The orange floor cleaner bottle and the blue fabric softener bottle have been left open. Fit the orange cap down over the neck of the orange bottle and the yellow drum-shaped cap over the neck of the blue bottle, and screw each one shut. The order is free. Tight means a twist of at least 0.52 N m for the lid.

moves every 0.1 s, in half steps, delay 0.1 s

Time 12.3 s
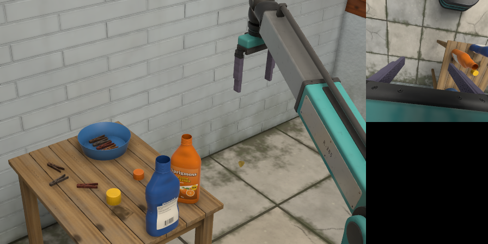C532 R566702634500600500420500440128e572638610

hold
R486502500500490500500
R467506499498474498460
R437514498497450496460
R406520497497426496460
R388524496497410494460
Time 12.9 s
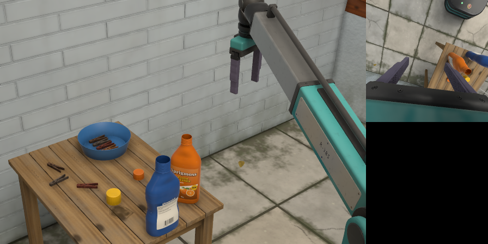C532 R554704633502600499445500416088e560640611

R382526497497406492500
R382526499499406494500
R382526499499406494500
R384530499501404494500
R385536501503404493500
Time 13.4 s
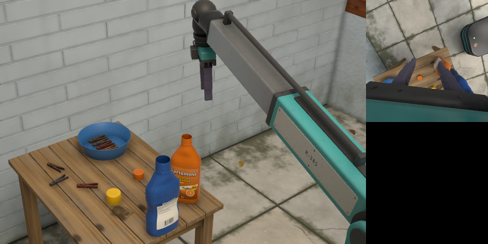C532 R523711632509600502529500404065e528646609

R387544501503404495500
R389552500503406495500
R393562502506406497500
R399570503506404499500
R409580501508404499500
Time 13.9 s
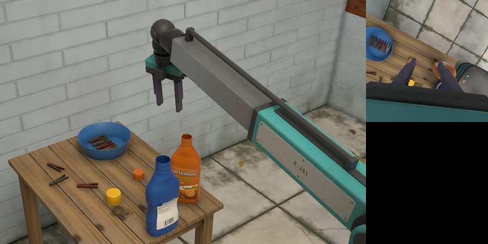C532 R494726632507599514592499460065e504660602

R417590502508404501500
R425598500506410501500
R437604500506418501500
R451612500504442501500
R463616498502474502500
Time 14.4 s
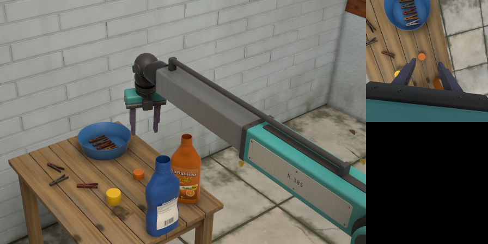C532 R476753632494598519594499533065e495684599

R476614500
R486606500
R494582501
R498554500
R500528500
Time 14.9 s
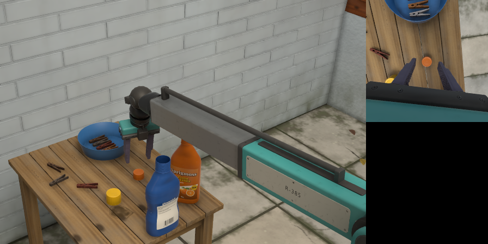C532 R472777632493598519594500535065e492706599

R502510500
hold
hold
R500504500
R500524500
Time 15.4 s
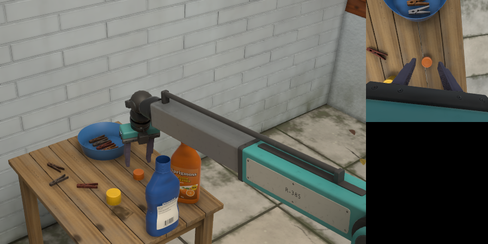C532 R472779632493598520594500535065e492707599

R502546500
R502558500
R500556502
R500544500
R500526500
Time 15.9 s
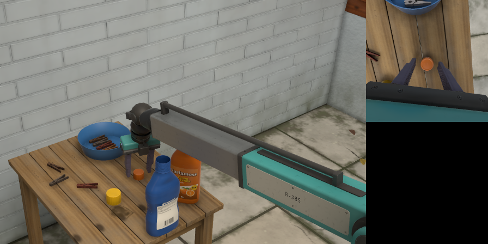C532 R472792632493598519594500535065e492719599

R500510500
hold
R500500500500500500460
R502500500500500500460
R500500500500500500460
R500500500
hold
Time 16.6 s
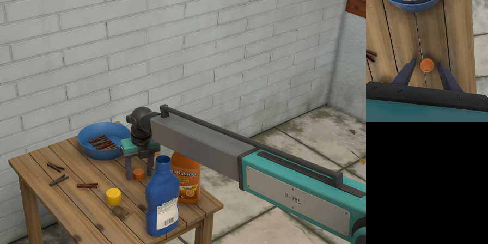C532 R472793632493598520594500535046e492720599

R500500500500500500460
R500500500500500500490
R500500500500500500490
R500500500500500500490
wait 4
R500478500
R500452500
R500416500
R500390500
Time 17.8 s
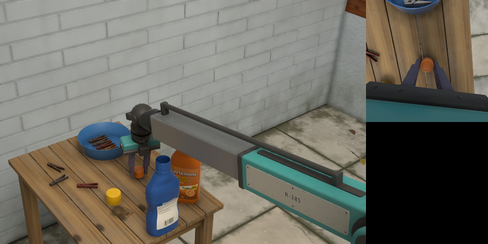C532 R472787632493598520594500535039e493711599

R502378500
R502376500
R502376500
R503376495
R514378488
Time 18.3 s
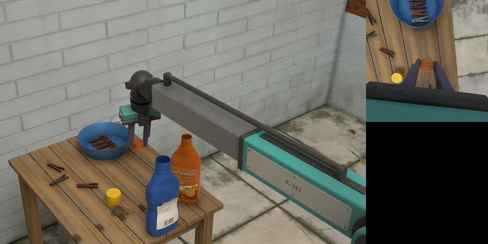C532 R473754632493598520594500535039e493682598

R527382479
R545394464
R559408452
R575430439
R586452429498502500500
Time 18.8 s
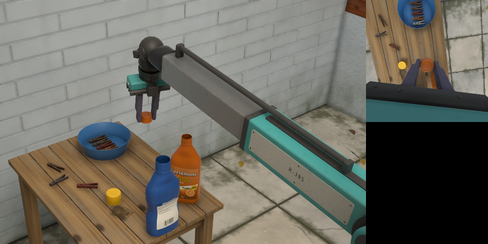C532 R484726623493598520594500535039e506659588

R593474424
R595488423
R589496426
R580500434
R559500454
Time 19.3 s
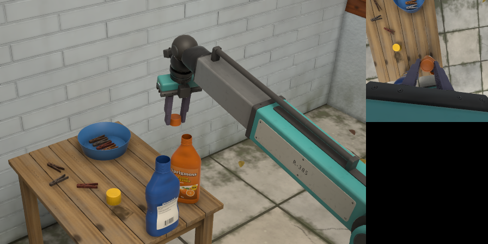C532 R508721604492598520594501534039e529657568

R536500472
R514500488
hold
hold
hold
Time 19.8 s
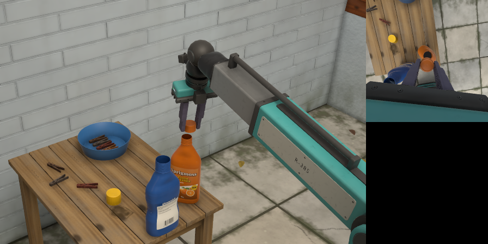C532 R515721599493598519594500534039e533657565

R500500500
R499508506
R495524519
R490534526
R492536524
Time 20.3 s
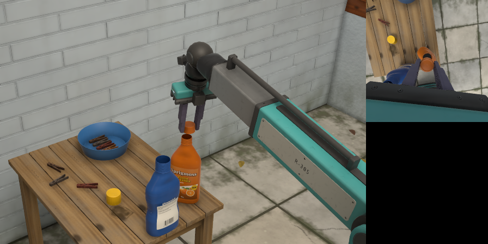C532 R513725602493598519594500534039e532660568

R495532517502504500500
R497524509502512500500
R500518500500522500500
R500512498500532500500
R500508500500538500500
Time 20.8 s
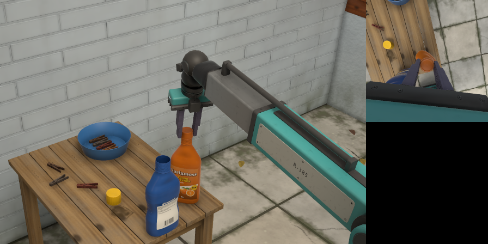C532 R513731604496598520598500520039e529666569

R500508500500540500500
R500510500500534500500
R500510500500524500500
R500508500500514500500
hold
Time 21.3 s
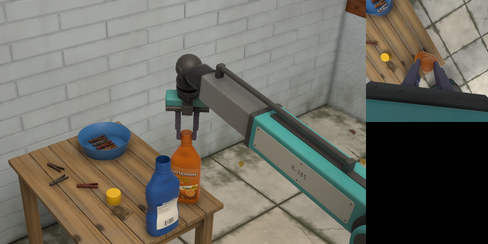C532 R513734604501598521600500493039e526668569

hold
hold
R500506500
R500512500498500500500
R500514500490500502500
R500510500482500501500
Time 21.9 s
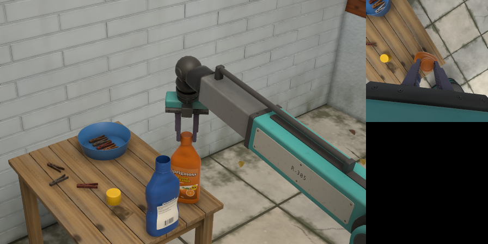C532 R513735604501598519600500493039e526669570

R499510496472500503500
R499512496466506504500
R499514496474530504500
R498516498486560502500
R498516498494580503500
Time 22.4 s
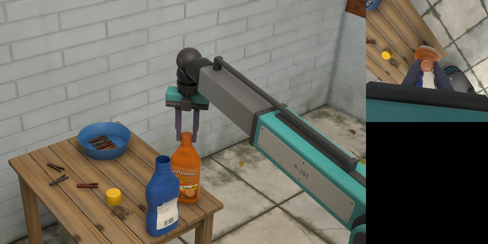C532 R513736604501600502596500472039e526668581

R498516500496588503500
R500516500496592503500
R498516500496592503500
R498516500499592504500
R500516500499592504500
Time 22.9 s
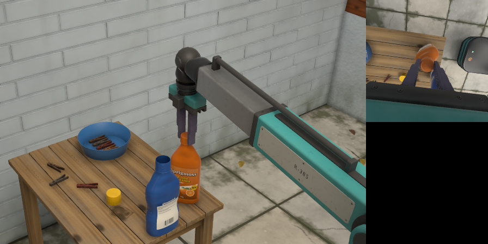C532 R513736603501600501546500411039e525668582

R500516502499592504500
R500516502498592502500
R498516502500592502500
R500516502500592502500
R500516502500592502500
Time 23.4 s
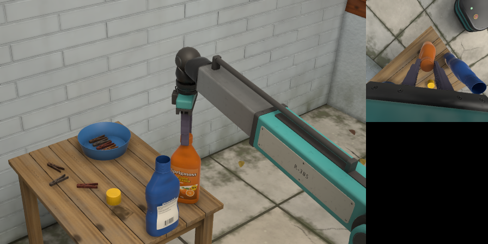C532 R513736603501600500466500406039e525668583

R500516502500592502500
R500516500502592502500
R500516500502594502500
R500516502502594502500
R498516502502592502500
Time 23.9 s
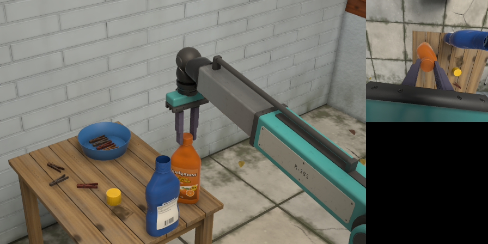C532 R513736603500600500408500462039e526668583

R500516502502592500500
R500514502502592500500
R500510502502586500522
R500506500502568500500
R500504500502548500500
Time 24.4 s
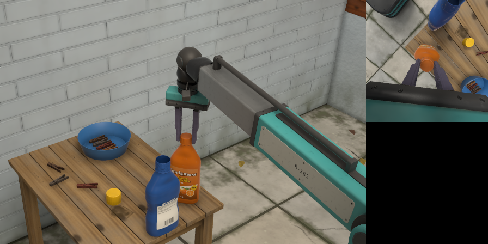C532 R513736603500600499406500535039e526668583

R500502500502524500500
hold
hold
hold
hold
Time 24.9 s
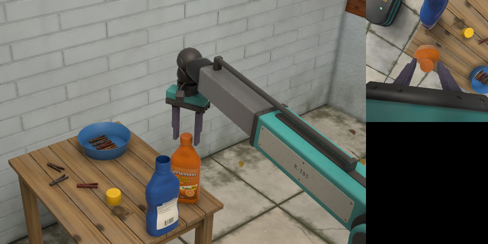C532 R513736603500600500411500545061e526668582

hold
R500482500500502500500
R500466500
R500468500
R500482502500500500460
R500492502500500498460
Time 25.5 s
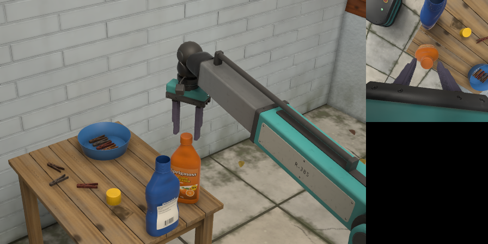C532 R513731603500600500411500546061e526664582

R500498500500500498460
R498500498500500500460
hold
hold
hold
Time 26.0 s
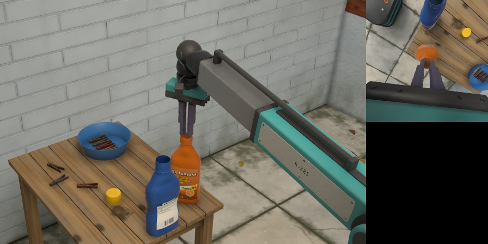C532 R513730603500600500411500546014e526663582

hold
R500502502
R500512502
R500524502500506500500
R500526500500536500500
R498532502498570500500
R498534502498588500500
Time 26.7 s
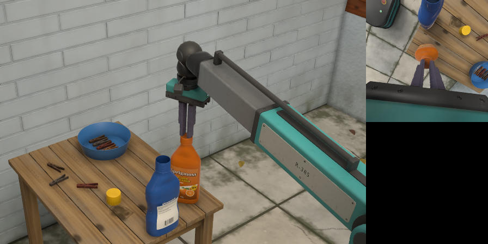C532 R513731604500600501420499560014e526664583

R498534500498592498500
R498536500500594498500
R498538502500594500500
R496542503498592500500
R496544503498588500500
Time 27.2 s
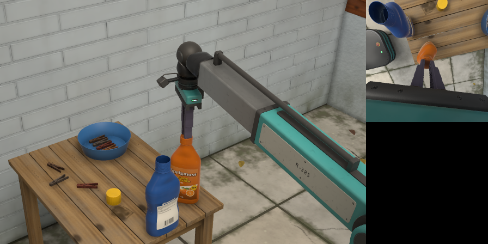C532 R513731604500600501490499599014e526665583

R496542503498572500500
R498540502498552498500
R498540502500530498500
hold
hold
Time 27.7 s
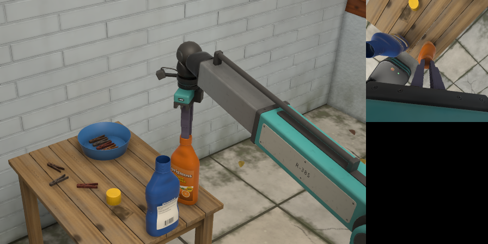C532 R513731603500600501535499594014e525665583

R500510502
R498484500
R489464498
R475452494500496500540
R442460495500464500540
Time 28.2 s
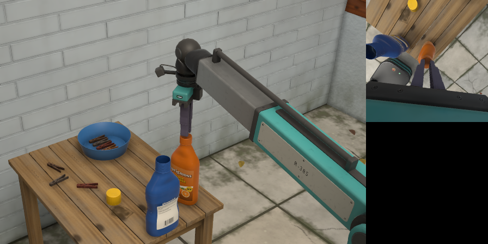C532 R511727603500600500535500594014e523659582

R412470496500428500540
R396482495500406500540
R395492493500398500540
R398500495500396500540
R397502493500396500521
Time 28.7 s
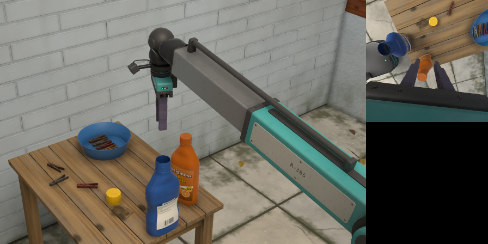C532 R488721601501600500465500594064e500655582

R399506492500398500500
R402514494500400500500
R410530497500400500500
R420548495500400500500
R437564496500402502500
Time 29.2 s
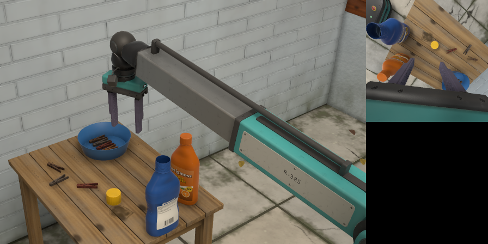C532 R462725600501600501404501528074e477660581

R455580497500404502500
R474588500502404502500
R488592498502406502500
R496590499500408500500
R500588500500410500500
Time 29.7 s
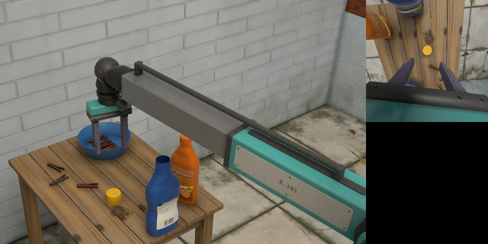C532 R454747599499600502417500444074e472680580

R500590500500410502500
R500590498500408502500
R500588500500408500500
R500580500502418500500
R500558500500442502500
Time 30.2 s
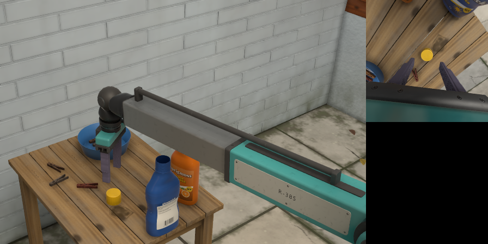C532 R453771599498600500485500401074e473701581

R500532500500466500500
R500512502500486500500
R500502500
hold
hold
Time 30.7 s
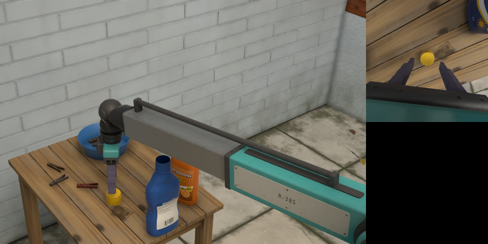C532 R453777599498600500507500400074e473704582

R500524500502500498500
R502550500
R502562500500500498500
R500558500
R500542500
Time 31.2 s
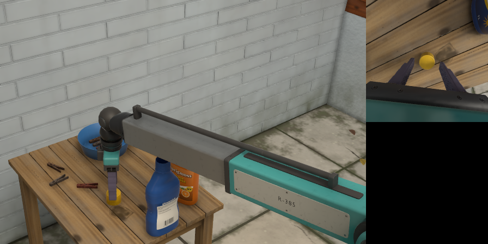C532 R454787599499600500507500400074e472714582

R500528500
R500512500
hold
R500500500500500500460
R500500500500500500460
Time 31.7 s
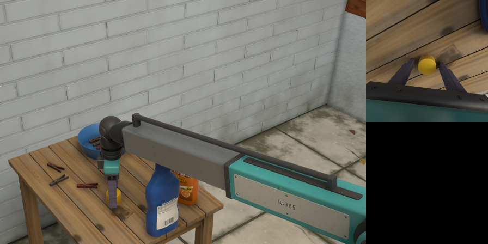C532 R454792599499600500506500400074e472718582

R500500500500500500460
hold
hold
R500500500500500500460
R500500500500500500490
R500500500500500500490
R500500500500500500490
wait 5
R500478500
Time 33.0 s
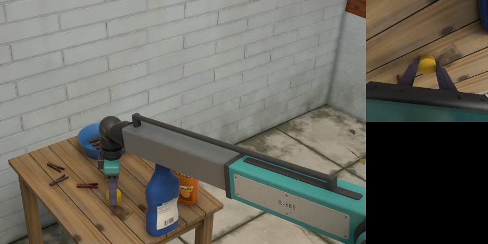C532 R454792599499600500506500400048e472718582

R500450500
R500414500
R502390500
R500376500
R502374498500494498500
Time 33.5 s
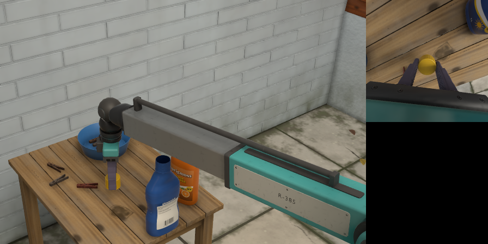C532 R454769599499600500506500400048e473697581

R507374493500468498500
R514376488500440500500
R523380480500422500500
R532386472500414500500
R544398462500410500500
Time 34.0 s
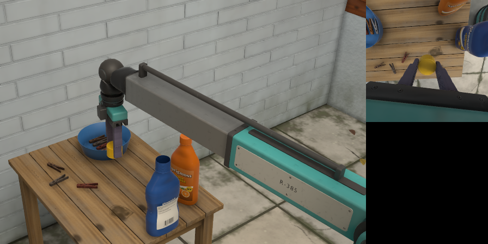C532 R458737595499600500556501417048e477669577

R557408452500408500500
R569424442500408498500
R578438434500410498500
R584456429500410498500
R589472424498408498500
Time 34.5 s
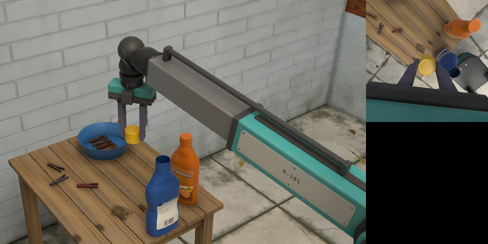C532 R477718579500600500599501486048e495652562

R587484425498412498500
R584496429500416498500
R568500444500434498500
R544502462498456500500
R521502480498476500500
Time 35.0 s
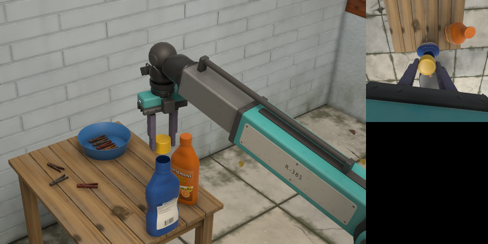C532 R496716563500600500587500549048e513652546

hold
R500500500500498498500
hold
hold
R497510507
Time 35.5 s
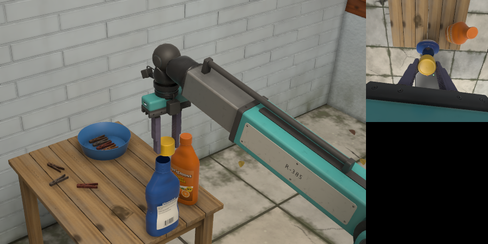C532 R497716562501600499585500553048e514652545

R492526515
R489536522
R489536520
R494530513500504502500
R497522507500512502500
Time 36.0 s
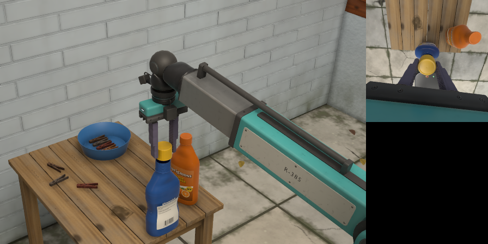C532 R495724567501600499586500552048e512658549

R500516502500522500500
R500512500500532500500
R500508498502538500500
R500510500502540500500
R500510500500534500500
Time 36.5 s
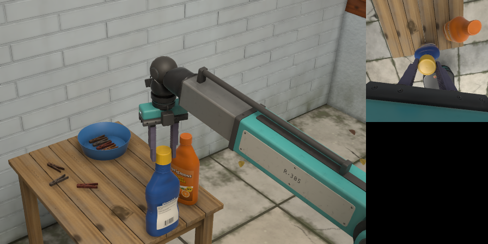C532 R495728567500600500597500525048e512661549

R500510500500524500500
R500508500500514500500
hold
hold
R500502500
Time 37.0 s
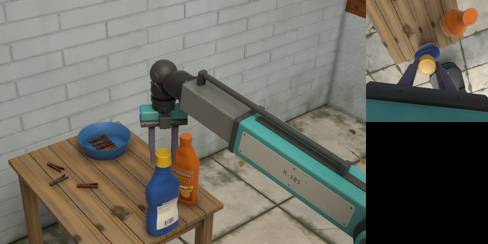C532 R495729567500600500599500513048e512663549

R500516500
R500532500
R500530500
R500520502502506500500
R498514502502532500500
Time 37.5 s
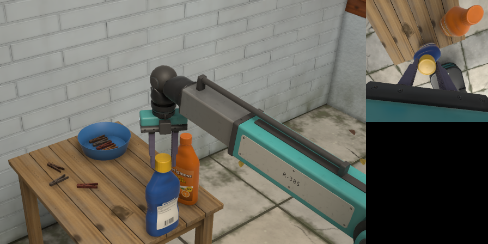C532 R495734567500600499599500512048e512667549

R498516502502560500500
R498516502502580500500
R500516500502588500500
R498516500502590500500
R498516500502592498500
